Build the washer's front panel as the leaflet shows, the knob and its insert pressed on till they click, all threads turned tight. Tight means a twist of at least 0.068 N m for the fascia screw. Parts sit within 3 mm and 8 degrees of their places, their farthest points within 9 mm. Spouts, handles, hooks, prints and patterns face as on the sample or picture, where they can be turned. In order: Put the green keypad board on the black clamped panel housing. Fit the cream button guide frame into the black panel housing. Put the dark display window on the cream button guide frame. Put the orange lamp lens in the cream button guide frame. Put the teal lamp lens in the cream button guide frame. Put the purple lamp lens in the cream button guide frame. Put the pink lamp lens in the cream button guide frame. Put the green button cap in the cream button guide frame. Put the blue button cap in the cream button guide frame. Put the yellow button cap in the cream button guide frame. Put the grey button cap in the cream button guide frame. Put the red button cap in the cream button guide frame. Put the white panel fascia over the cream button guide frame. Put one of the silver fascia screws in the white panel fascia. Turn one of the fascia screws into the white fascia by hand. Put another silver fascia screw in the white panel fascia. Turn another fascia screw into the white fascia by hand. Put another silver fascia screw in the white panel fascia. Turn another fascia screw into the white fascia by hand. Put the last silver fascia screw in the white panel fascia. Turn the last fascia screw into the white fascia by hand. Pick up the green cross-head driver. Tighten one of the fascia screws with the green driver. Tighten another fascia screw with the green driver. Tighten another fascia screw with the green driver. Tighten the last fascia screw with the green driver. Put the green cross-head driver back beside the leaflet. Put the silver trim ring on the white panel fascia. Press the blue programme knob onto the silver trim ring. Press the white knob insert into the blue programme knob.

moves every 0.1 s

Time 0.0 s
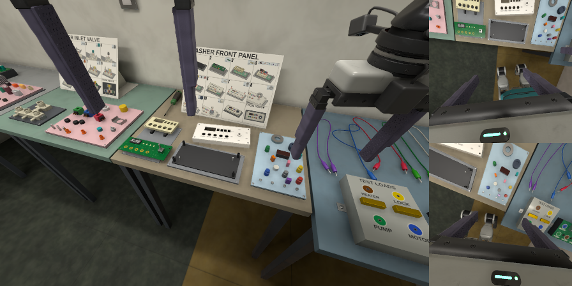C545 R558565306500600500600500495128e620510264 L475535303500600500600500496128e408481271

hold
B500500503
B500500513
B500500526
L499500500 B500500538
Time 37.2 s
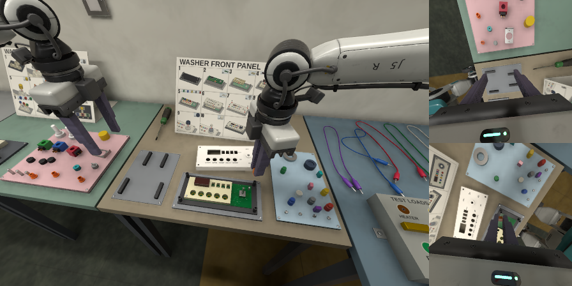C545 R528592317500600500517500401013e593511287 L428579331500600500514500599077e382511273

R448501497500517501500e455492515
R454503498500517501500e459494511
R462506498501516500500
R472515498500510501500
R481520499500504501500
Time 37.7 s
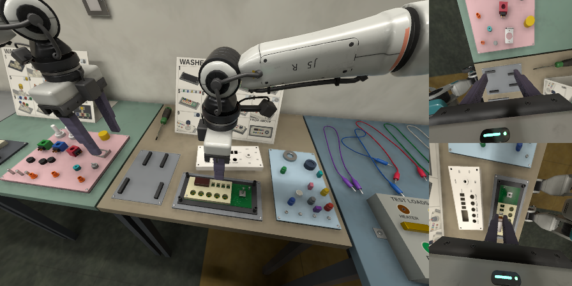C545 R503596315500600500486500401013e572510294 L428579331500600500514500599077e382511273

R491518500
R497512500
R500505500
hold
hold
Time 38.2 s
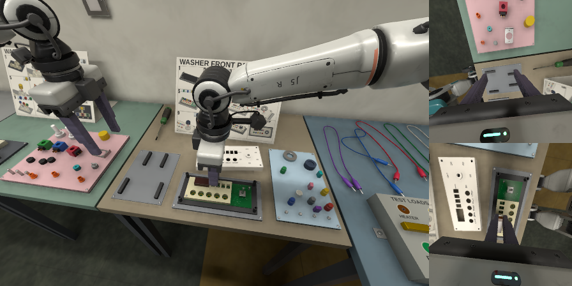C545 R500601315500600500485500401013e570513295 L428579331500600500514500599077e382511273

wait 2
R500501500
R500503500
R500505500
R500505500
R500505500
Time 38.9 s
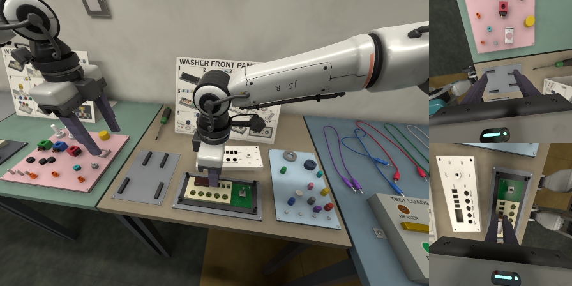C545 R500603315500600500485500401013e570513296 L428579331500600500514500599077e382511273

R501505500
R501505500
R500504500
R500503500500500500510
R500502500500500500507
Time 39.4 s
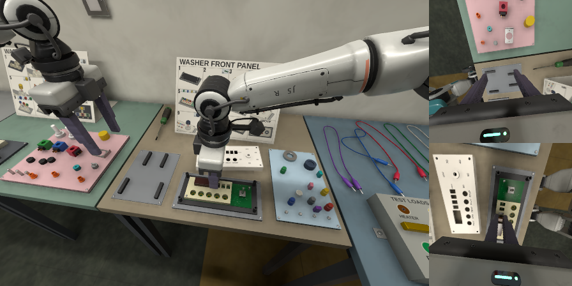C545 R500605315500600500485500401013e569515296 L428579331500600500514500599077e382511273

hold
hold
hold
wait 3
R500493500
R502486501500500500497
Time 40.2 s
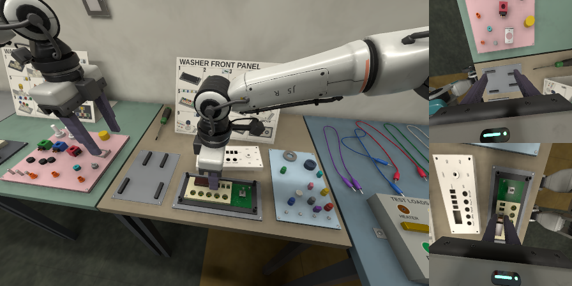C545 R500604315500600500485500401020e570514296 L428579331500600500514500599077e382511272

R514480502
R529478503500499500500
R542484505
R549493506500498499500
R552499506e541499484
